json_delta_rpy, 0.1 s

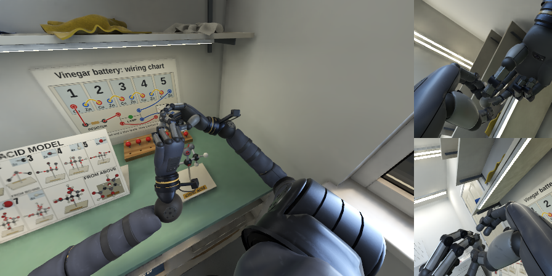R 452 -206 367, -6 100 5, 81 2 59, 31, tips 15 24 125, 24 70 126, 6 70 125, -10 41 64, -22 39 59. L 448 -185 365, 92 -15 37, 40 42 -81, 18, tips 15 -31 124, 24 -62 125, 7 -66 124, -10 -42 60, -21 -40 54. Base. Head -42 38. Camera 114 -58 584, 58 -52 -62, -67 -74 0

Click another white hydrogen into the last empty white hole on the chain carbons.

{"right": {"position": {"x": 0.4, "y": -8.0, "z": -0.3}}, "left": {"grip": 0.03}}
